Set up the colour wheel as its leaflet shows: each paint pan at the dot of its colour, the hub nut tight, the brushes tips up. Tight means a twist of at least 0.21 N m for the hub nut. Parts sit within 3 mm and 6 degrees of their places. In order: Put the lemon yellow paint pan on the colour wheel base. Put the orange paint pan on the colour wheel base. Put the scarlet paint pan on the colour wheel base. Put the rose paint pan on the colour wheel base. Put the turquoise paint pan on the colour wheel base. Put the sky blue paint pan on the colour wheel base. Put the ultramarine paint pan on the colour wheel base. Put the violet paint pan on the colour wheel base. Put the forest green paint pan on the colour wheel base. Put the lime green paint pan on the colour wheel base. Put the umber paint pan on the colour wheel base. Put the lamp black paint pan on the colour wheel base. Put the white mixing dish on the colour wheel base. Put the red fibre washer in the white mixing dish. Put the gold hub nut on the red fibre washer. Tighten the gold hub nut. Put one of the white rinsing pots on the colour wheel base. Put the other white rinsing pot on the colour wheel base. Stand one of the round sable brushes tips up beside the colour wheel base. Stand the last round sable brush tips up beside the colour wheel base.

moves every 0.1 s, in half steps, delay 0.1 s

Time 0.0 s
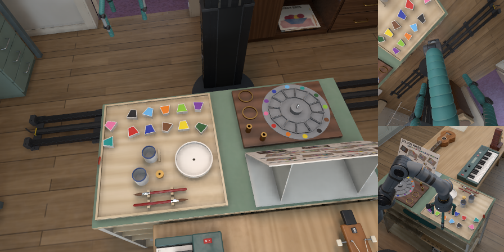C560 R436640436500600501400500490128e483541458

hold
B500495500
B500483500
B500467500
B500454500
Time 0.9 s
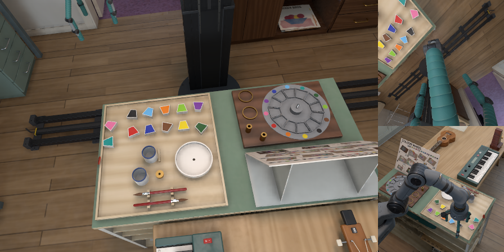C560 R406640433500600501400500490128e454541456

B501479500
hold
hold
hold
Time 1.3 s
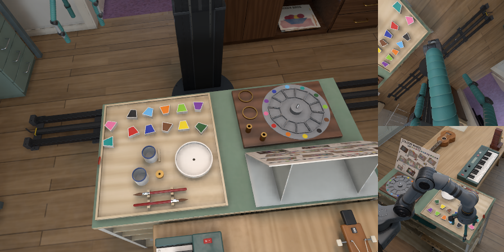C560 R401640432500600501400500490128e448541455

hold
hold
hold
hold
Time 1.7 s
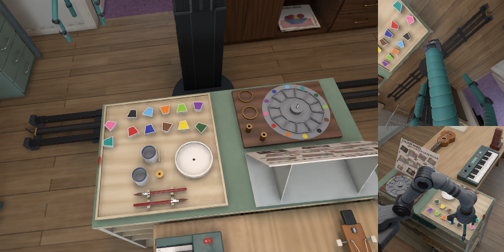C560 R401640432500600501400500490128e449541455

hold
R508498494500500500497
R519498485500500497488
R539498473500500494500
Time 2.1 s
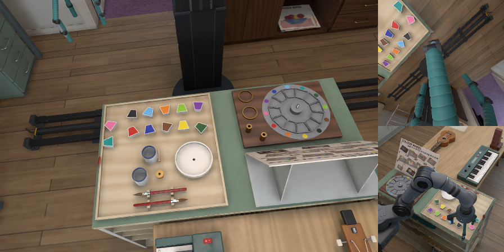C560 R403640431501600501400501490121e450540455

R557500462501500493483
R570504451501500493500
R579508445500500492480
R581512444501500490500
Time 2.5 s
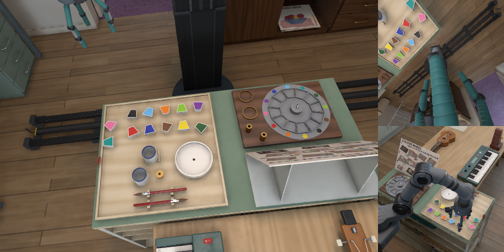C560 R417641421506600501401506491099e456540450

R581514444501500490482
R581516444501500490500
R583516443500500489483
R585516440500500489500
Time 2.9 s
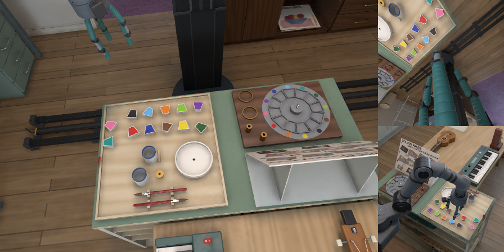C560 R435644409513599502401513491076e462541442

R588518440500500489489
R592518436500500489500
R597520434500500489491
R598522433500500489500
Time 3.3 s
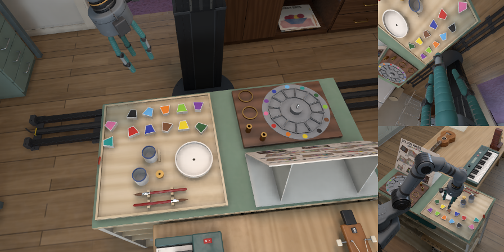C560 R455648396521598503403521491062e468543433

R597522434500500489494
R591524437500500489500
R584524444500500489500
R569524452498500490500
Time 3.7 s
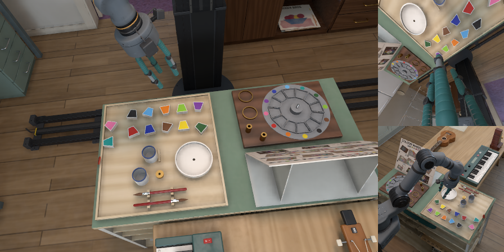C560 R475653382528596504405529492056e475548422

R554522463
R534516475498500496500
R519510485
R508504494
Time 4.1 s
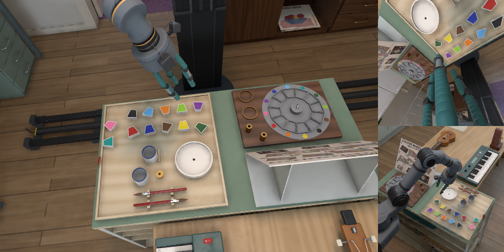C560 R484657376532595504406532491056e478552417

hold
hold
hold
R499502499
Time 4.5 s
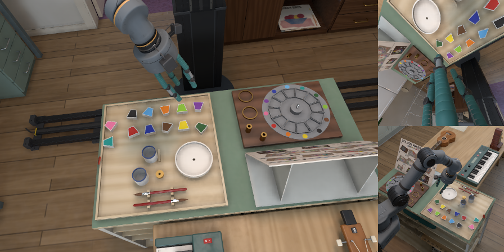C560 R484657376532595503406532491056e478552417

R499506499
R500516500e501516501
R500528500e500530503
R501538501e500540503
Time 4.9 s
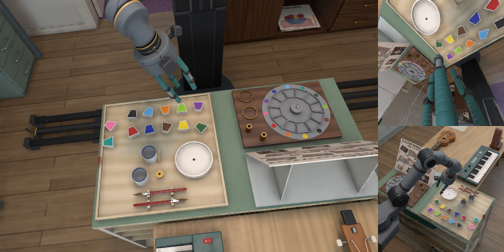C560 R484661376532595503406532491056e478555417

R500546500e500544500
R500554500e498548496
R500552500e498546496
R500546500e500544500
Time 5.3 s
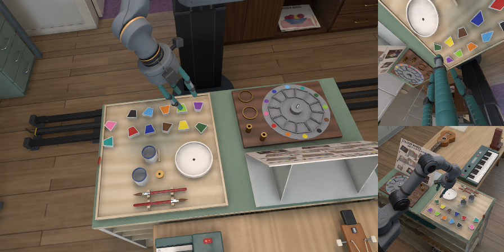C560 R484673376532595503406532491056e478565416

R500542500e501542501
R500542500e501542501
R500542500e500542500
R500540500e501542501
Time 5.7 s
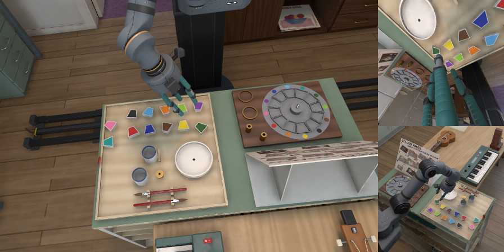C560 R484681376532595503406532491056e478575416

R500544500e500542500
R500540500e500540500
R500540500e500540500
R499538499e500540503
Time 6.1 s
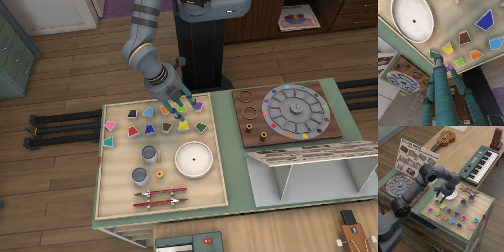C560 R484690376532595503406532491056e478583416

R500544500e500544500
R500544500e500544500
R500544500e500544500
R500540500e501542501
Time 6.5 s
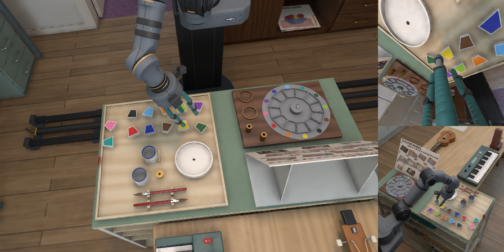C560 R484699376532595503406532491056e478593416

R500534500e502538504
R500524500e503530506
hold
hold
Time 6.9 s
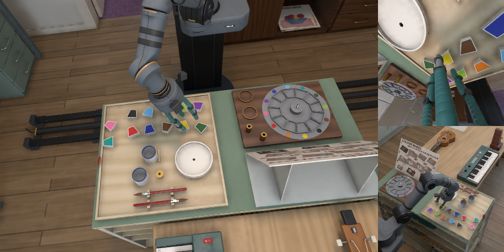C560 R484704376532595503406532491056e478599417

hold
hold
R499508499
R496516496
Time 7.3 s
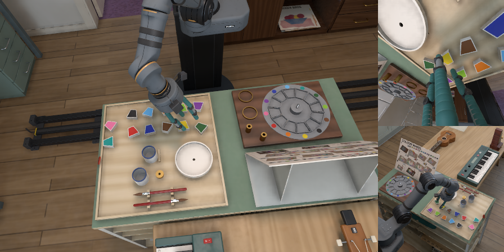C560 R484705376532595503406532491056e478599417

R493524496
R494528497
R497522497500502500500
R500512500500502500460
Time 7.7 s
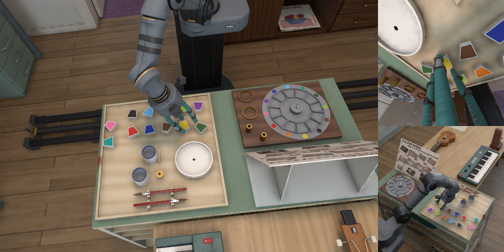C560 R483710375532595504406532492056e477602414

R500504500500500500460
R500500500500500500460
R500500500500500500460
R500500500500500500460
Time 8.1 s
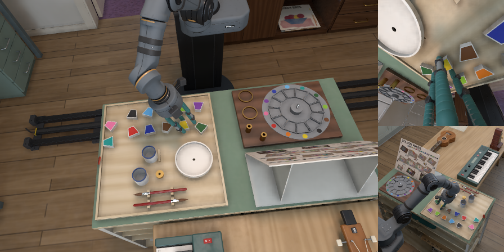C560 R483710375532595503406532492045e477602414

R500500500500500500460
R500500500500500500460
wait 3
R500492500
R503482500
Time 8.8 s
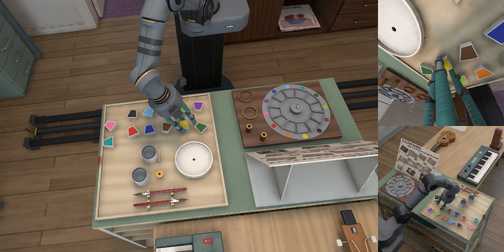C560 R483710375532595504406532492044e477602414

R517464499
R534448499
R558440496
R579440494
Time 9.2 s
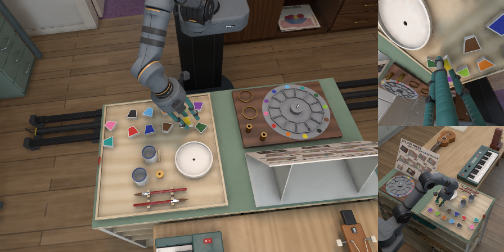C560 R489700375532595503406532492044e483597418

R600450492
R616464493
R624478492
R627488492
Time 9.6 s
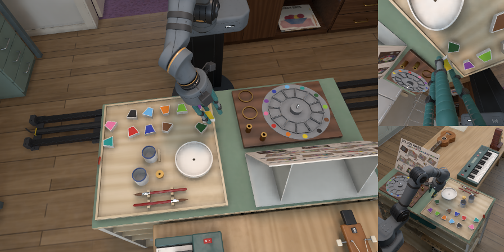C560 R513691373531595503405532492044e498593421

R628492491
R628492491
R628494491
R628496491
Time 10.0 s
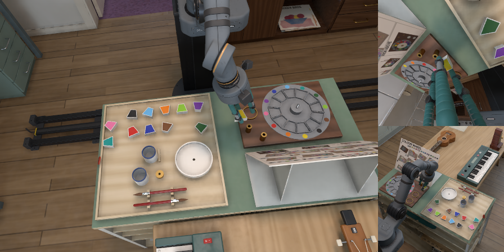C560 R541690371531595504405531492044e514593421

R628498491500498497500
R628502491
R623506491
R616512493
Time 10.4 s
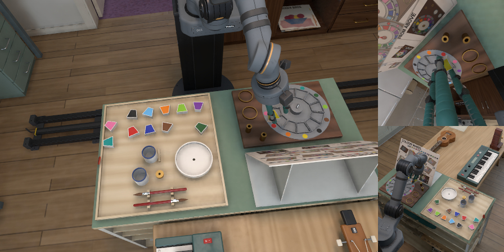C560 R568690369531595505406532491044e530598418

R602524493
R588536494
R569542493
R552540494
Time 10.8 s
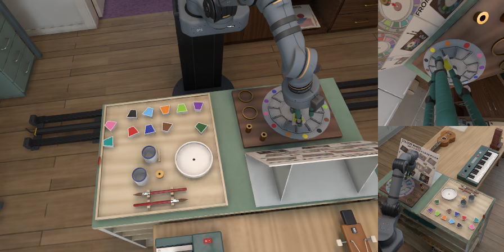C560 R588697368532595504406532491044e542606415

R534530496
R517520497
R507510498
hold
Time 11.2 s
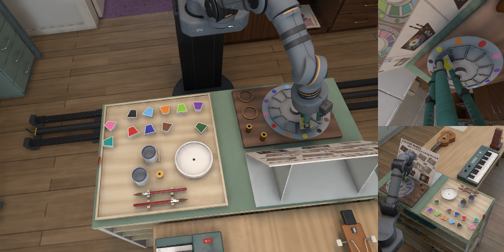C560 R593702368532595504406532491044e546609414

hold
hold
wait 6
R499502499
R497506497500502500500
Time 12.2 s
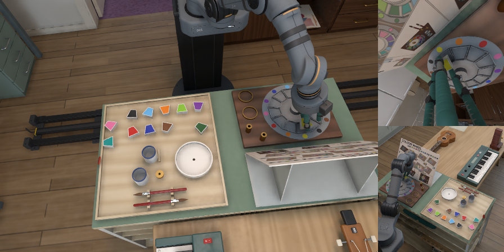C560 R593702368532595504406532491044e546609414

R496510496
R496514496
R497516497499500501500
R499518499
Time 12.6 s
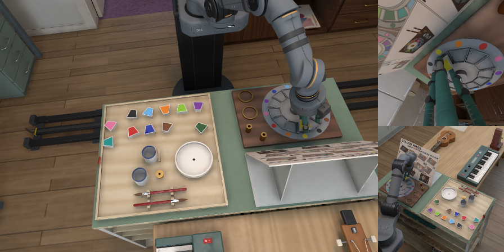C560 R592705367532595503406532492044e546610413

R500514500
R500508500500500500510
R500500500500500500509
hold
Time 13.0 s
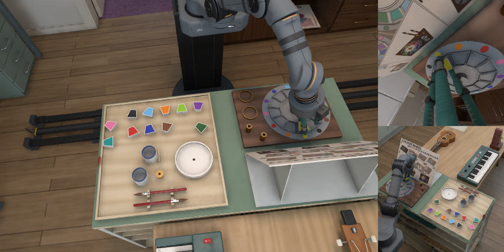C560 R592707367532595503406532492052e546611412

R500498500
hold
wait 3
R499494501
R493484502500502500500
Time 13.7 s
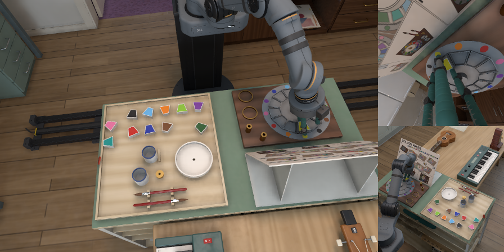C560 R592706367532595503406532492053e546611413

R477472504502506504500
R456462509502508507500
R427460514503514511500
R403464519503520514500
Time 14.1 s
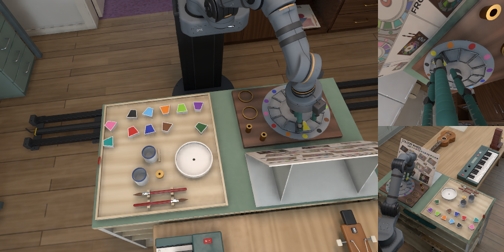C560 R583699369527596502404527499053e541603417

R385474521505522515500
R375486523505524518500
R371496525505526521500
R369500526505526521500
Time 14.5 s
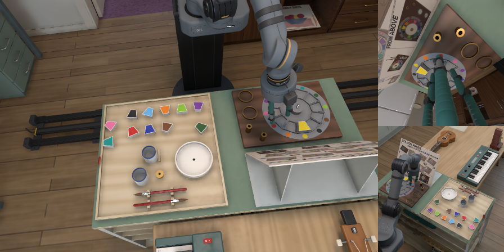C560 R557695374516599499403516517053e531594424

R367500526502526521500
R367502526502528521500
R367502526502528521500
R368504525499528521500
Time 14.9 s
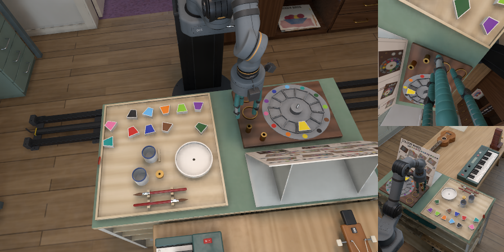C560 R529695379502600498407503536053e521589429

R367504526497528521500
R367506526497528521500
R367506526497528521500
R367506526497528521503
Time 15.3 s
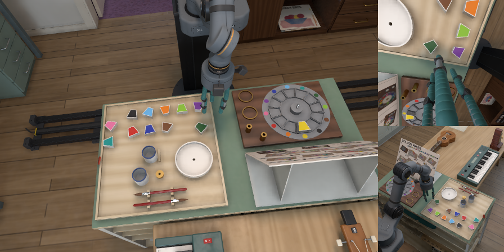C560 R501696385488599496417492555053e513586434

R371508525494528521500
R376512525492526520500
R388518521494522519500e473508494
R397524520495520514500e473512488
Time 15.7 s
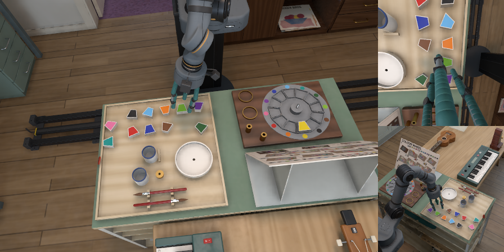C560 R475699390474596495430485570056e505586434

R417528516495514512500
R435526514496510510500
R456520509498508509500
R472512504
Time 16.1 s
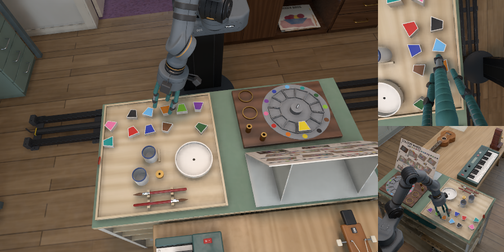C560 R460704393468595494437483576056e500589431

R486506501
R494502500499502501500
hold
hold
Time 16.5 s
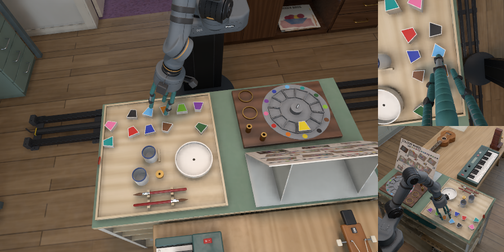C560 R459705393467594494438483577056e499590431

R501506499
R500512497
R500520497501498499500
R501524499
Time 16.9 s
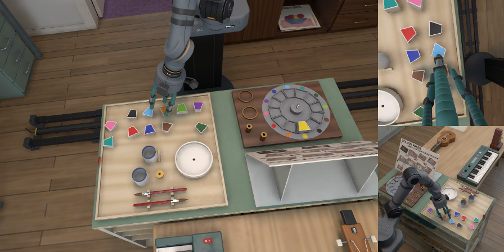C560 R459707393467594494438483577056e499591429

R501520499
R501510499500500500460
R501502501500500500460
R500498500500500500460
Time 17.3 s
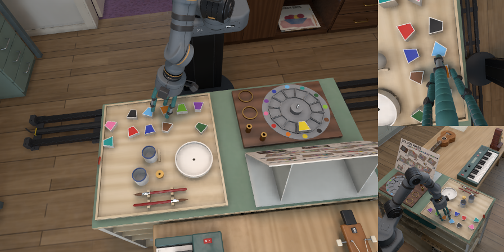C560 R459710393468594495438483576046e498593427

R500498500500500500460
R500500500500500500490
R500500500500500500490
R500500500500500500490
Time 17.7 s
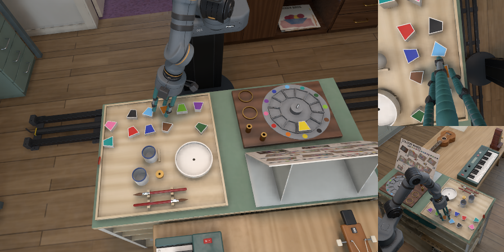C560 R459710393468594495438483577044e498592427

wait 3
R503494500
R506484500500496500500
R520472496503488497500
R539460493505478494500
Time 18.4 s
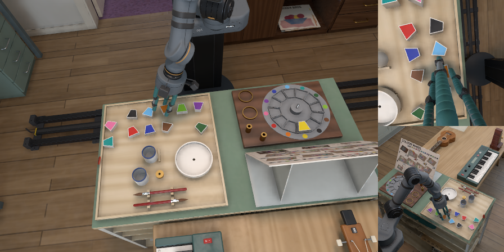C560 R462705392469595494433483572044e499590430

R565456486510464493500
R588458481512450490500
R608470477514440488500
R619480474514432485500
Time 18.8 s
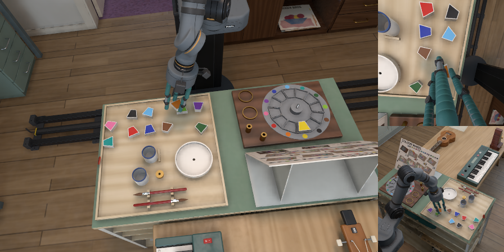C560 R482698388478597492410483540044e506586435

R623488473514428485500
R623492473511426485500
R625496474506426484500
R626496475504426484500
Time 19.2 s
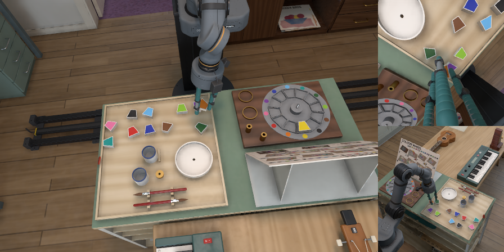C560 R504696383490599491401489493044e512585435

R625496474501426487500
R622496474498426487500
R622498474497426486500
R621498475494426486500
